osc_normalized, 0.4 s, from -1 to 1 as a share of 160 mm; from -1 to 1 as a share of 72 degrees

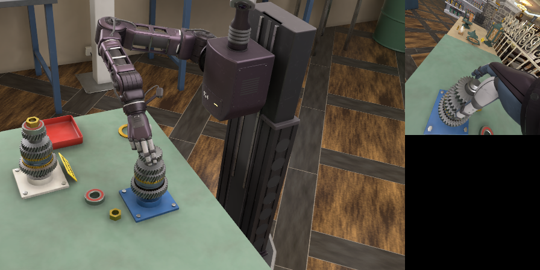R 389 120 190, -23 13 -97, 35 94 4, 81, tips 13 -8 104, 20 87 105, 6 87 105, -9 34 55, -18 33 50. Base. Camera 846 1045 992, -46 -68 -58, -86 50 10

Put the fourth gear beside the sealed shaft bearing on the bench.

[-0.002, 0.002, -0.010, 0.000, 0.000, 0.000, -0.65, 0.001, 0.067, -0.003, 0.000, -0.058, -0.001, 0.000, -0.055, 0.000, 0.000, 0.000, 0.000, 0.000, 0.000, 0.000, 0.000, 0.000, 0.000]
